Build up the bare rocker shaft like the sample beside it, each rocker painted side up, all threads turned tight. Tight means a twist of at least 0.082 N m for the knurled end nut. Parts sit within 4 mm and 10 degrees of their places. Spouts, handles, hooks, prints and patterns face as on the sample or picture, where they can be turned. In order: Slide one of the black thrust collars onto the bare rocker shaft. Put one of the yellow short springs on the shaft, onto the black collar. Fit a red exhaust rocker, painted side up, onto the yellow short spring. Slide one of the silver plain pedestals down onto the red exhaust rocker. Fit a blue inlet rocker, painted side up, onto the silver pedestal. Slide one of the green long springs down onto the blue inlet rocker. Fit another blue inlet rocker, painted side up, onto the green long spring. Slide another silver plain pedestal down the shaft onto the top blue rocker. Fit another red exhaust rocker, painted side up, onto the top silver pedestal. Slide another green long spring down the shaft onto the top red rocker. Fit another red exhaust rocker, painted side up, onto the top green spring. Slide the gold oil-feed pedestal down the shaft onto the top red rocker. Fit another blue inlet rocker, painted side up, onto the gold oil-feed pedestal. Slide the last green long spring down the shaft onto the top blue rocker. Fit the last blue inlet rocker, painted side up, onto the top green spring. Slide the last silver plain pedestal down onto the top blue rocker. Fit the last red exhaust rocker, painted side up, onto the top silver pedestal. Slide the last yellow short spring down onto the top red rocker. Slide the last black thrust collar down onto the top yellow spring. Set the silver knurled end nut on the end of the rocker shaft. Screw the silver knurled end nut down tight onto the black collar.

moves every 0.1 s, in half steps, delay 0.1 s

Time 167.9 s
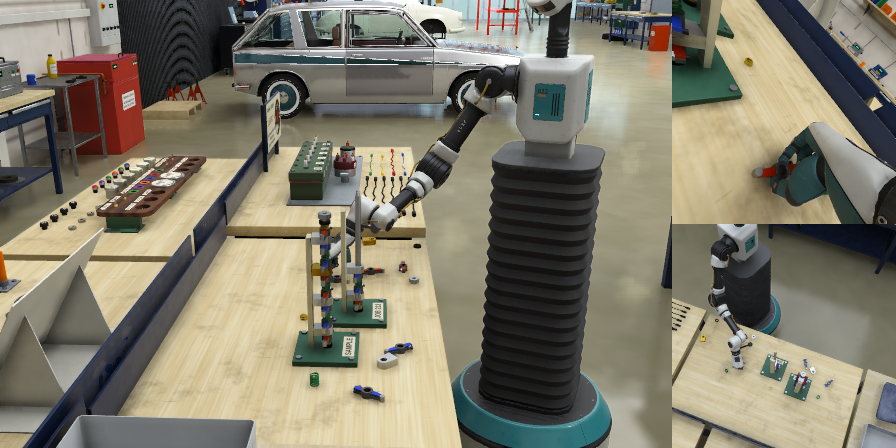C519 R501708734500600500411500454012t516526624i515561626m507545563r490543556l478541551e582641798

Rt500497500i500503500
Rt500495500i499505500
Rt500485500i500519499m500499505r500500503l500499502
Rt500489500i500515499m500499504r500499504l500498505
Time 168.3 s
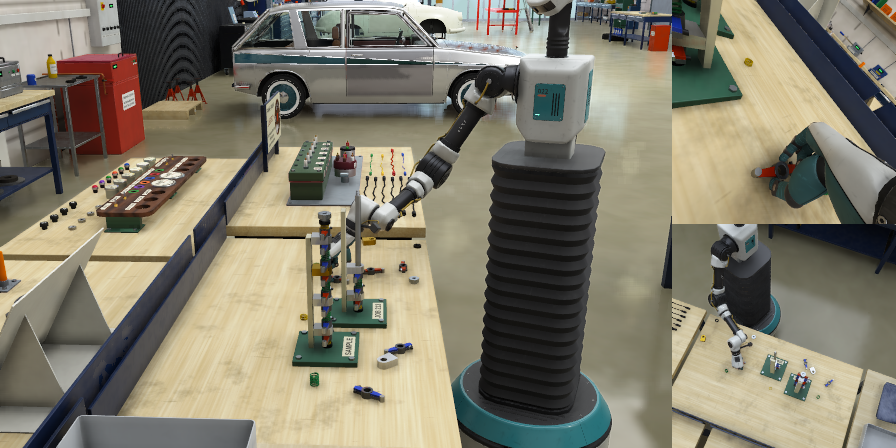C519 R501708734500600500411500454018t516522624i515565626m507545563r490543556l478541551e582641798

Rt499495500m499499509r500498507l500499504
Ri500502500r500499504
Rm500500506r500500504l501500502
Rt500501500m500500503r500500502
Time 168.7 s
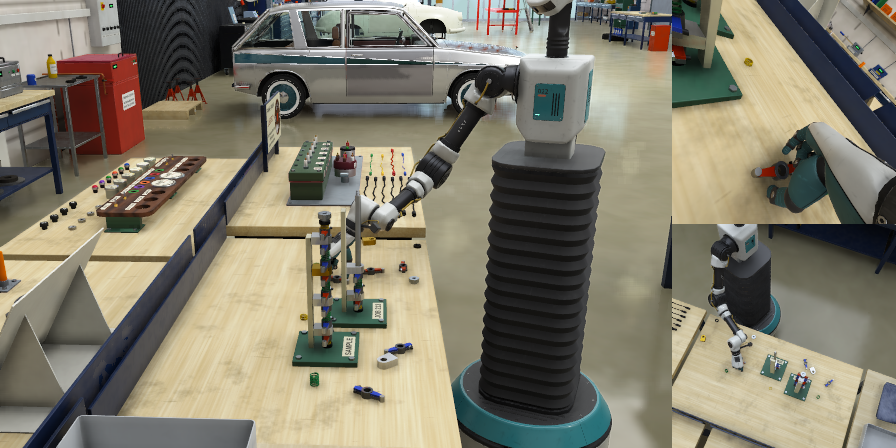C519 R501708734500600500411500454032t515514624i515579625m506543572r490541562l478540556e582641798

R502488500r500500502
R502476500r500500502l500500502
R502462500r500500502
R502452500498500500500
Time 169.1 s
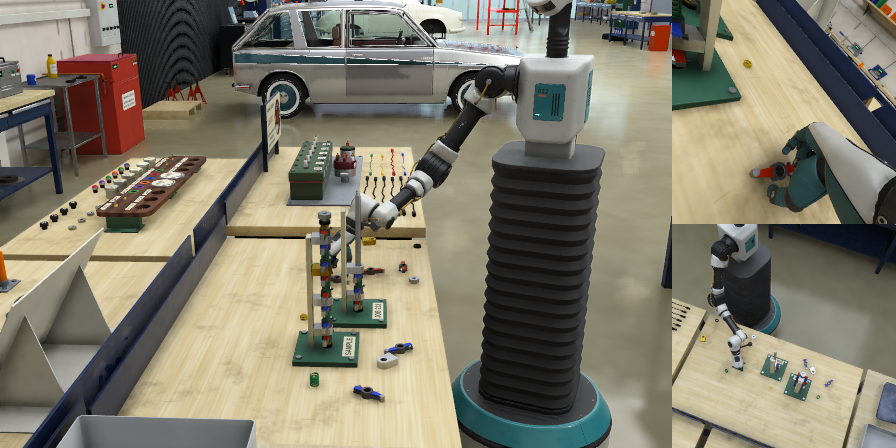C519 R501705734500600500411500454031t515515624i515579625m506543574r490541565l478540558e581641799

R502458502492502497500r500499501l501500501
R503468507485502492500
R502482510475504488500
R504490513470504485500
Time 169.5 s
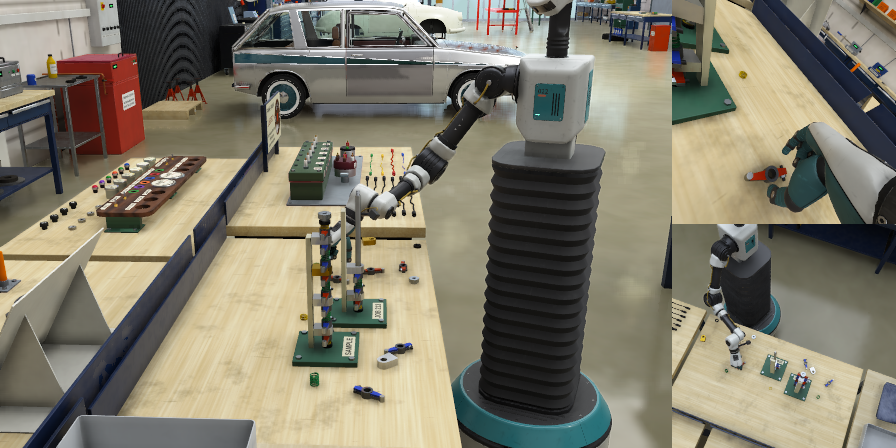C519 R502699735503600493411500455031t515515624i515579625m506543574r490540566l479540559e579639805

R506498515466506483500
R508502515464506483500
R506504513466506485500
R506504513470506487500
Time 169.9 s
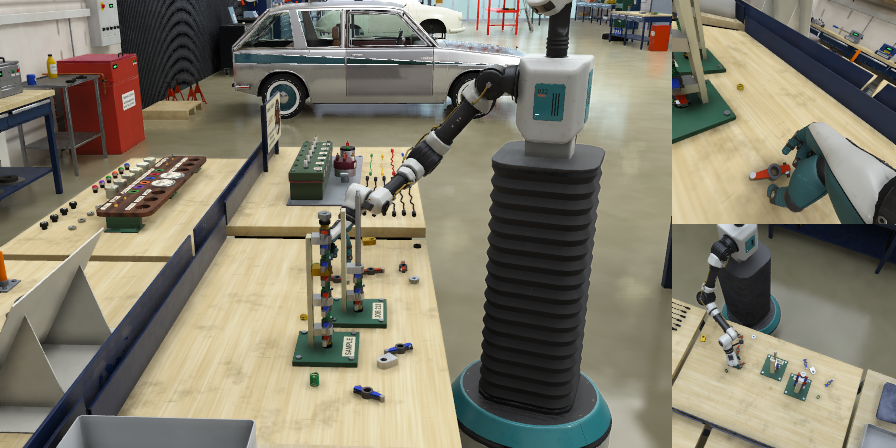C519 R503699737513595471409500459031t515515624i515579625m506543574r490540566l479540559e576635815

R505504509475504490500
R505504509481504491500
R505500505487502494500
R503498505492502497500
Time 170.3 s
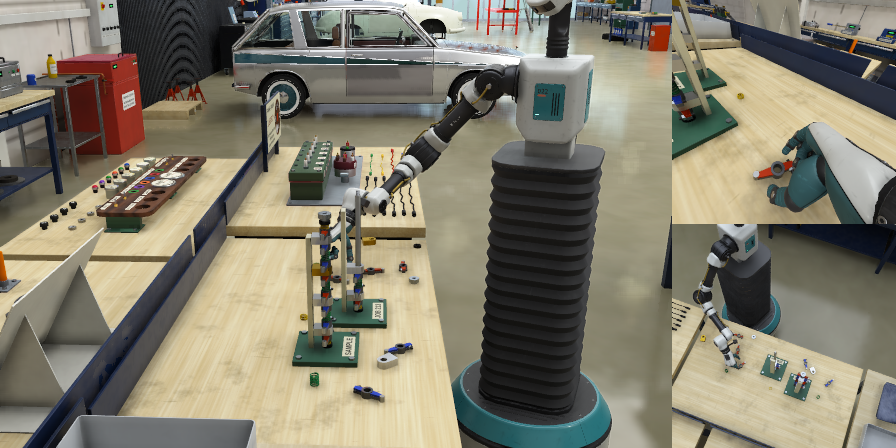C519 R503700738518588456408500461031t515515624i515579625m506543574r490540566l479540559e575633820

hold
hold
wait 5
R502498498
hold
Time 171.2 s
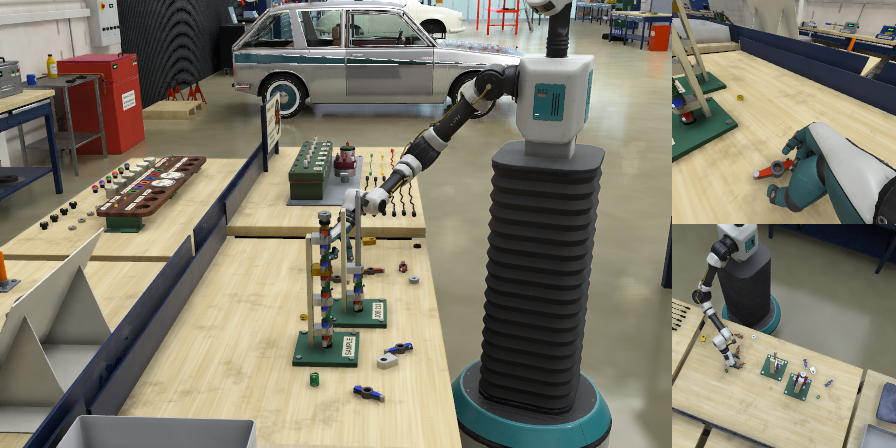C519 R504700738519587454408500462031t515515624i515579625m506543574r490540566l479540559e575632821

hold
hold
R499508492t500505500i500495500
R496518487
R494530485t500505500i500495500
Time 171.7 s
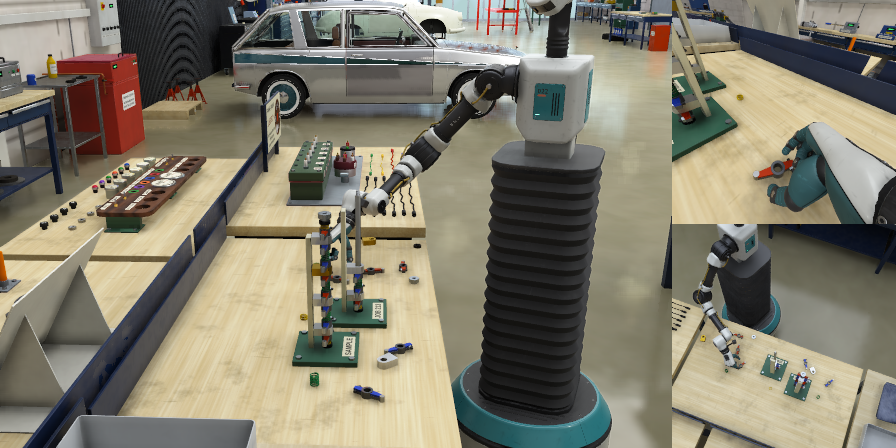C519 R503701737519587454408500462028t515517624i515576625m506543574r490540566l479540559e575633820

R494534487500502500500t500504500i500495500
R497528491t500503500i500495500
R501518496t500503500i500495500
R502506500500500500500t500504500i500495500
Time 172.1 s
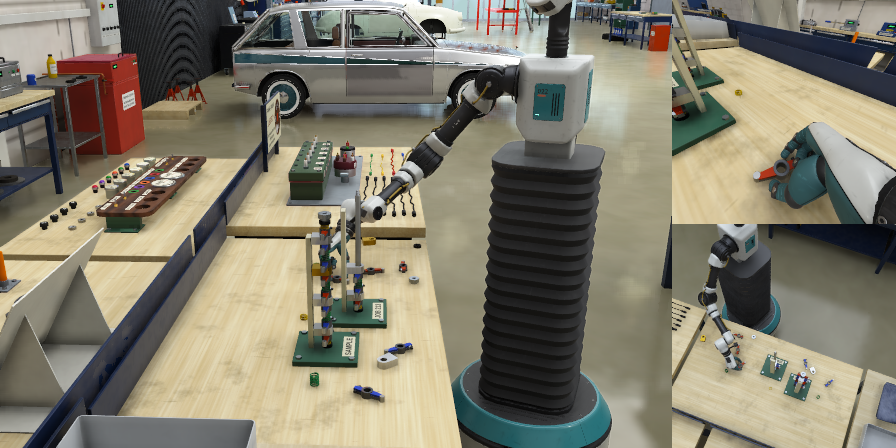C519 R502708735519587454407500462021t515522624i515571625m506543574r490540566l479540559e576636812

Rt500504500i500495500
Rt500504500i500495500
R502496498t500504500i500495500
Rt499504500i500495500
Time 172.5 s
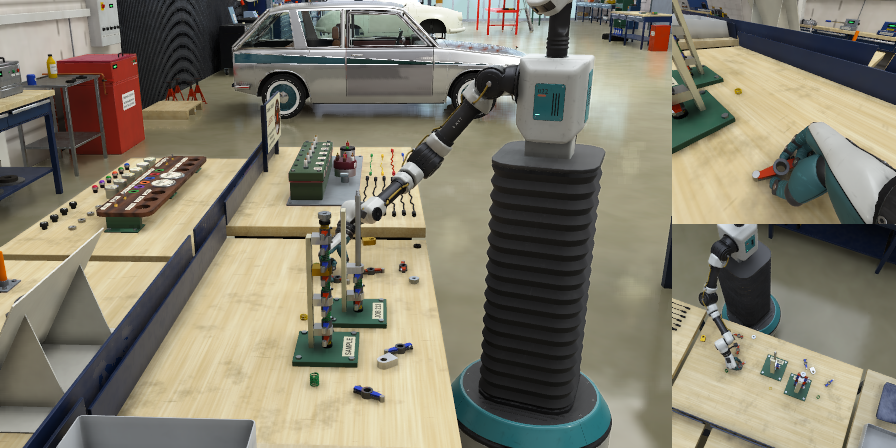C519 R502708735519586453407500462014t516525624i515565626m506543574r490540566l479540559e576636811

Rt499504500i500494500
Rt500502499i500497499
Rt501507498i501493497m500500499r500500498l500500499
Rt501510497i502491496m500500497r500500497l500500497
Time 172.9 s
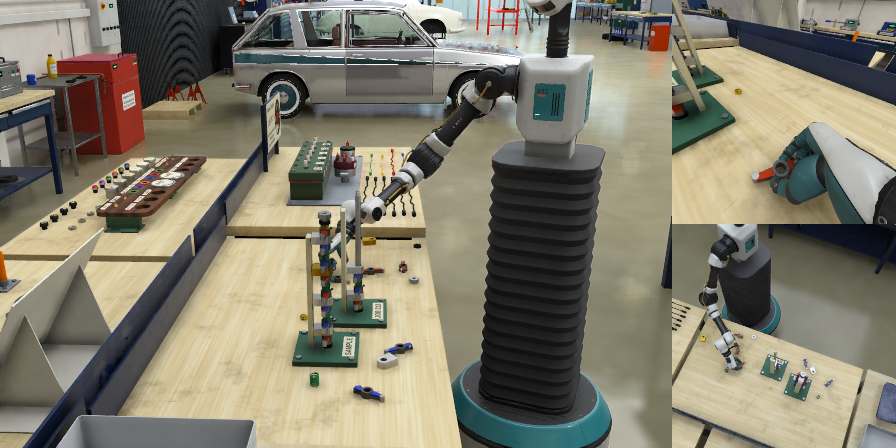C519 R502708735519586453407500462012t515526624i515563626m506543574r490540566l479540559e576636811

R502492500t500505499i500496499
R502484500t500505499m500500497r500500497
R502466498i500496499m500500497r500500497l500501498
R504448499m500500497
